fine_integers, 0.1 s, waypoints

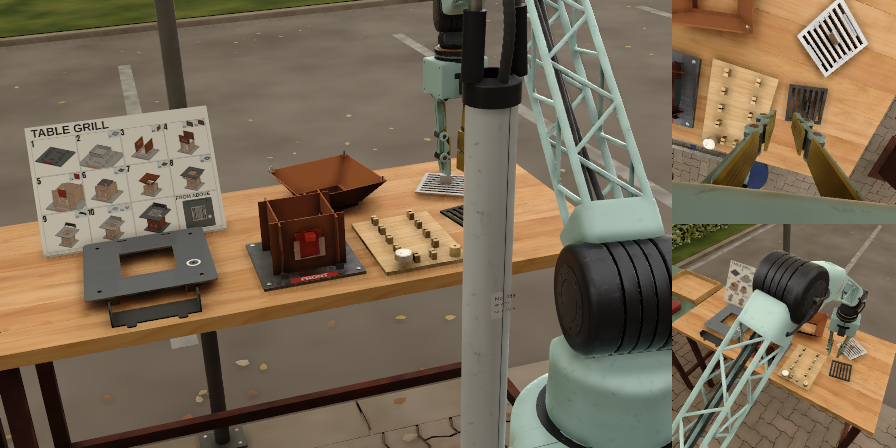R 923 -154 144, -2 1 -100, 16 -99 -1, 33. Camera -765 568 852, 88 -23 -42, -27 -96 -5
92330,-15366,14403,-31175,-2550,241,3300

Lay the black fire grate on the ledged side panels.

94237,-20503,9099,-31272,-2772,59,3301
